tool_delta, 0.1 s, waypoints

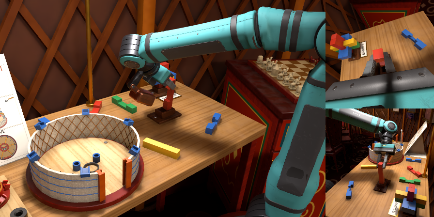R 55 478 1063, 53 67 52, 66 7 -75, 23. Camera 611, 3 48 88, 100 -7 0

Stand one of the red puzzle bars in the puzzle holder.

R497500504500500500477
